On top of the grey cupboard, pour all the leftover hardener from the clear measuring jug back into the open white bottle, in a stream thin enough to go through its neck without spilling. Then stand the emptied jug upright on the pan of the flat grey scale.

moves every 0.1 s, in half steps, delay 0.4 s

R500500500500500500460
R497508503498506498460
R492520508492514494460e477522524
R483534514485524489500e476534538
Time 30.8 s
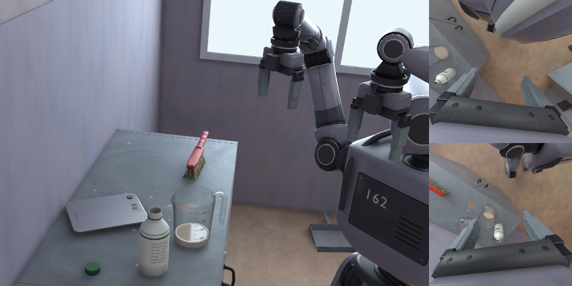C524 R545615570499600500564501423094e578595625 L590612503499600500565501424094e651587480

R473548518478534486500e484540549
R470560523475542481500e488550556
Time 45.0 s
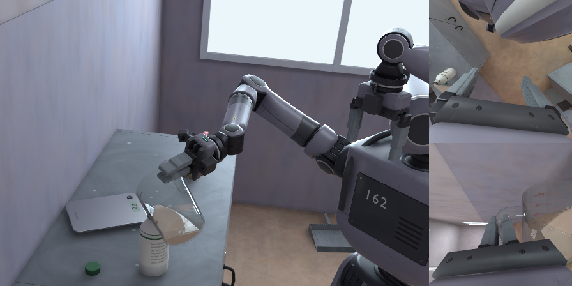C524 R480639507431511429487595528014e533626617 L590612503500600500565501424094e651587480

R498496502498500498500
R501498504
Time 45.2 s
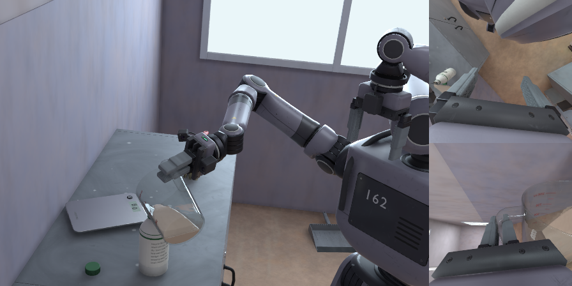C524 R480639507431511429487595527014e533626617 L590612503500600500565501424094e651587480

R500498502498500498500
R500498502
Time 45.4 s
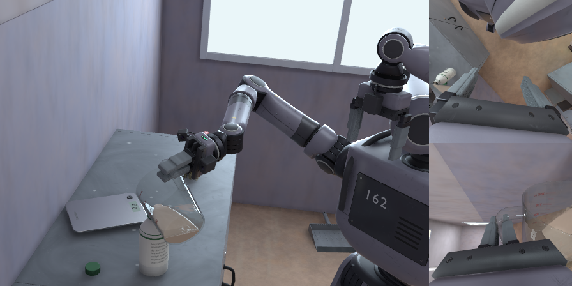C524 R480639508431511428487596527014e533627617 L590612503500600500565501424094e651587480

R498496502496500499500
R499496504
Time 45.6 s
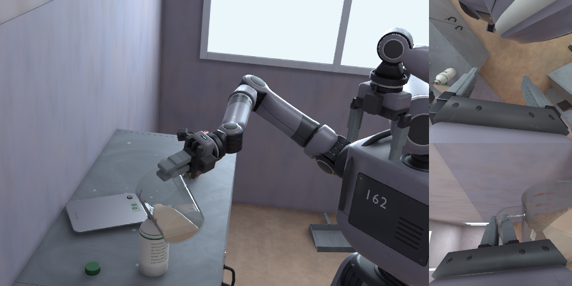C524 R480639508431510428488596526014e533627617 L590612503500600500565501424094e651587480

R499498504
R498498502498500498500
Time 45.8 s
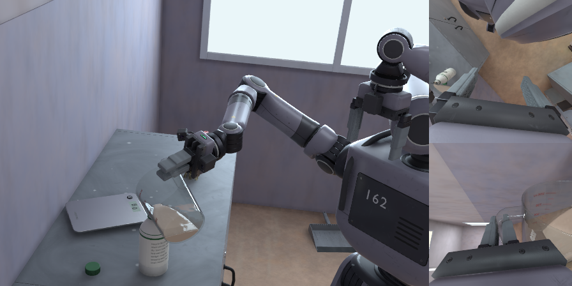C524 R480638508431510428488596525014e533627618 L590612503500600500565501424094e651587480

R498496502
R499496504498500498500
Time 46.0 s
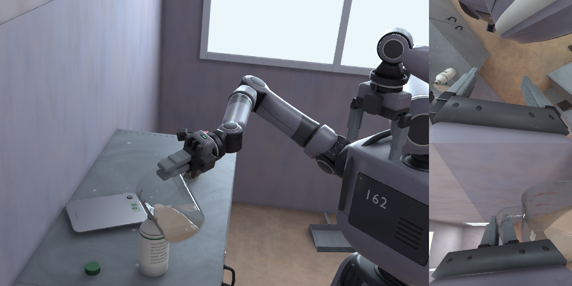C524 R479638509431510428489596524014e533627618 L590612503500600500565501424094e651587480

R499496504
R498498502498500498500
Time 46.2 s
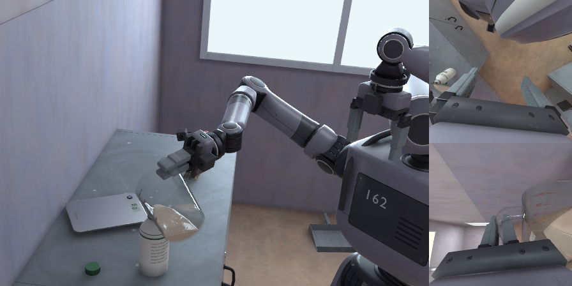C524 R479638509431509428489597523014e533628619 L590612503500600500565501424094e651587480

R498498502
R498498502498500498500
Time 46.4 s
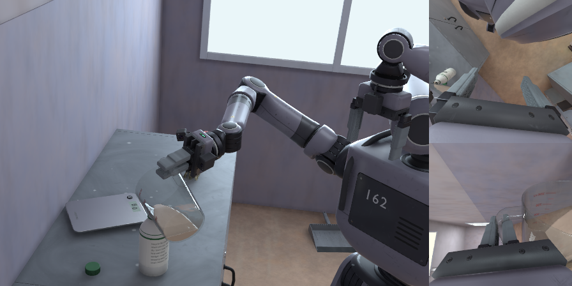C524 R479638509431509428490597522014e533628619 L590612503500600500565501424094e651587480

R499496504496500499500
R499496504
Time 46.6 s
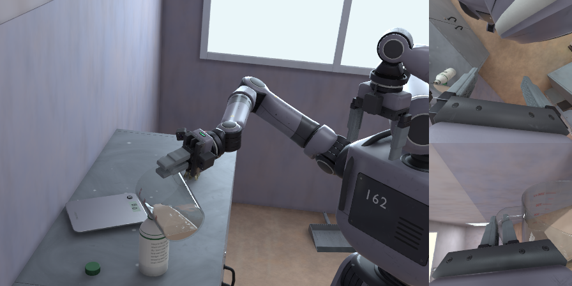C524 R479638510431509428490597522014e533628619 L590612503500600500565501424094e651587480

R499498504498500498500
R499496504498500498500
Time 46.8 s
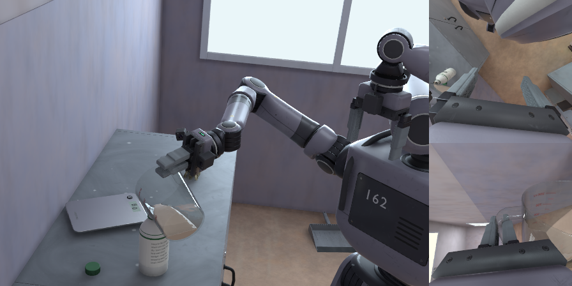C524 R479637510431509428490597521014e533629619 L590612503500600500565501424094e651587480

R498496502498500498500
hold
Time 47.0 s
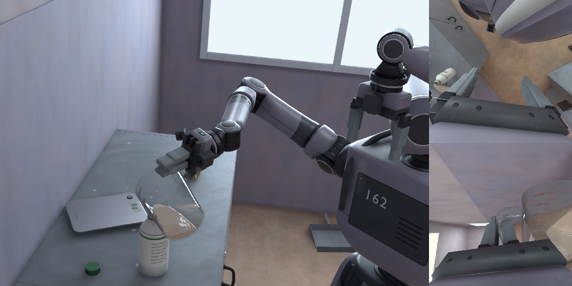C524 R479637510431508428491598520014e533629620 L590612503500600500565501424094e651587480

R500498500
hold
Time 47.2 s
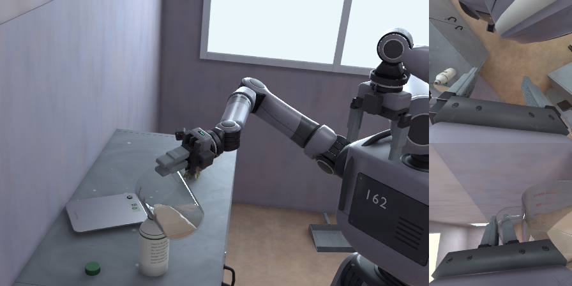C524 R478637511431508428491598519014e533629620 L590612503500600500565501424094e651587480

hold
R500500500
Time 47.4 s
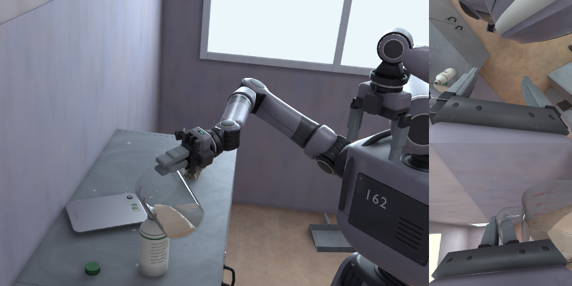C524 R478637511431507428492598518014e533630621 L590612503500600500565501424094e651587480

hold
hold
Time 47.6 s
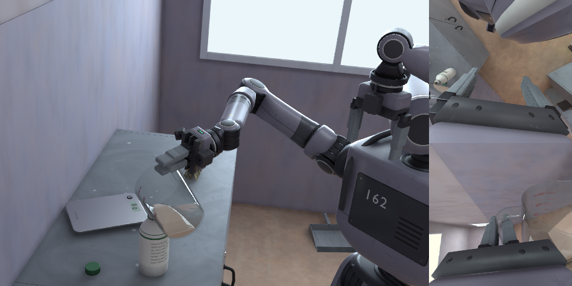C524 R478637511431507428492598518014e533630621 L590612503500600500565501424094e651587480

R498498502498500498500
R499496504
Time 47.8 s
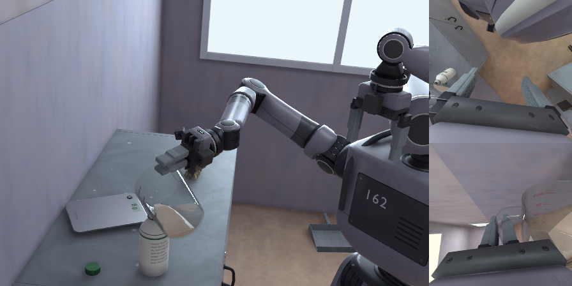C524 R478637511431507428492598518014e533630621 L590612503500600500565501424094e651587480

R499496504498500498500
R499496504496500499500
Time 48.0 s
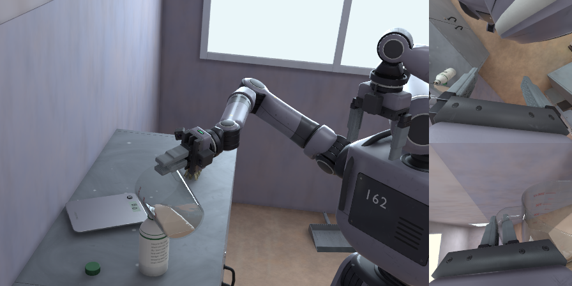C524 R478637511431507428492598518014e533630621 L590612503500600500565501424094e651587480

R497498505495500497500
R497498505
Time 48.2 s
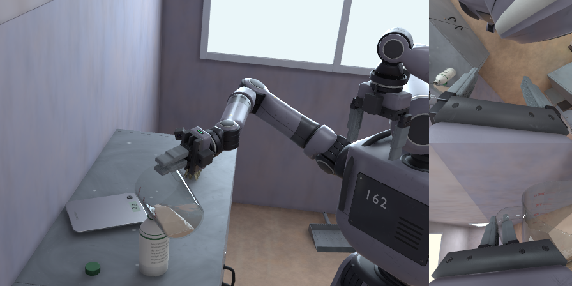C524 R478637511431507428492598517014e533630621 L590612503500600500565501424094e651587480

R497496505497500497500
R499496504496500499500
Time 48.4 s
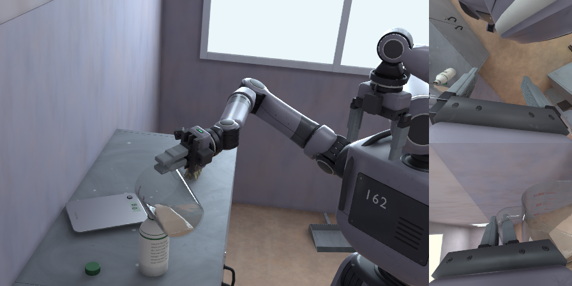C524 R478636512431507428493598517014e534630621 L590612503500600500565501424094e651587480

R497496507496502499500
R497496507495500497500
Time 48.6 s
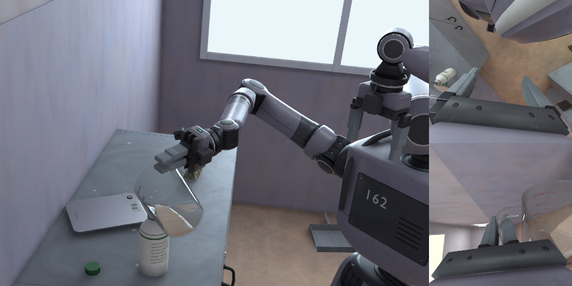C524 R478636512431506427493599515014e533631622 L590612503500600500565501424094e651587480

R497496507495500497500
R497496507495500497500
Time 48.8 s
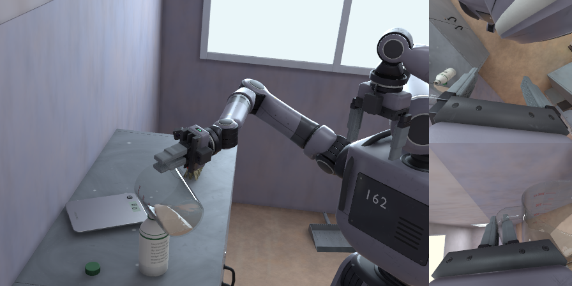C524 R477636512432506427494599515014e534631622 L590612503500600500565501424094e651587480

R497496505495500497500
R495496507495500497500
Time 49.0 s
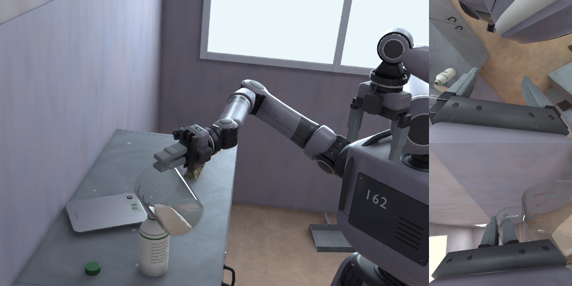C524 R477636513431505428495599513014e534632623 L590612503500600500565501424094e651587480

R495496507495500497500
R496496509493500497500
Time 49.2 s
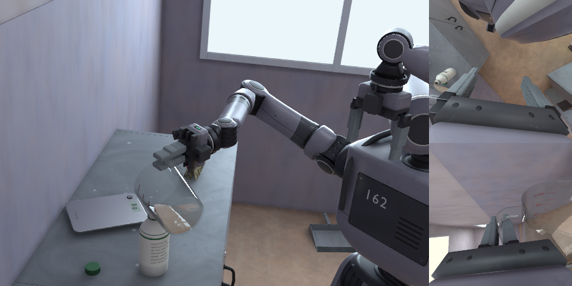C524 R477635514432505427496599511014e534632623 L590612503500600500565501424094e651587480

R496496509493500497500
R494498510493500495500
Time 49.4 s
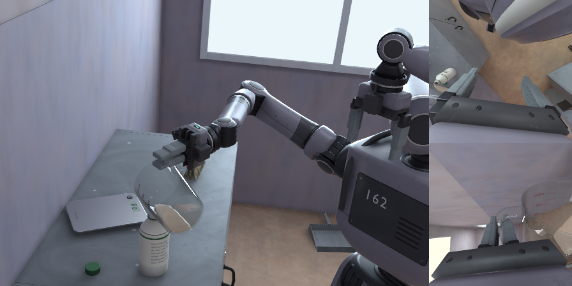C524 R476635514432505427497600509014e534633624 L590612503500600500565501424094e651587480

R494496512493500495500
R494494512493500495500
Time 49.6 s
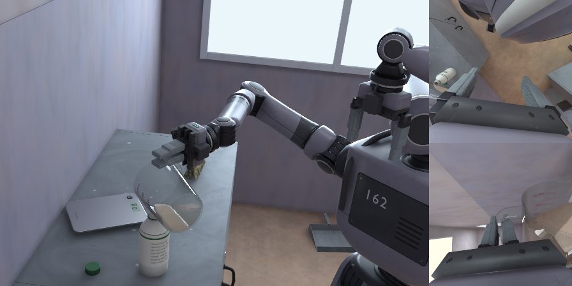C524 R476635515432504427498600508014e534633624 L590612503500600500565501424094e651587480

R493494514491500496500
R489494517491500496500
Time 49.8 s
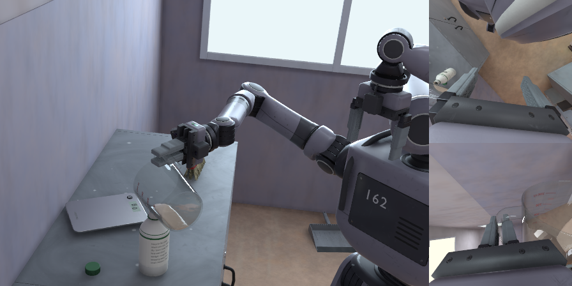C524 R475634516432503427499600505014e534635625 L590612503500600500565501424094e651587480

R490496519488500494500
R488494521488500492500
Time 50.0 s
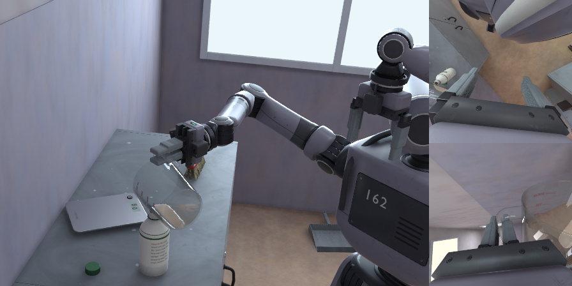C524 R474634517432502427501600502014e534636626 L590612503500600500565501424094e651587480

R487496523486500491500
R485496526484500491500
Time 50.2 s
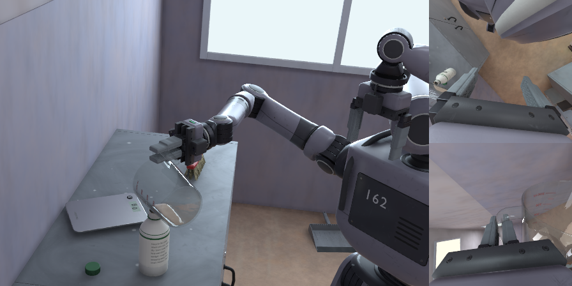C524 R474634518432501427502600500014e535637627 L590612503500600500565501424094e651587480

R487498525484500491500
R487496523486500491500
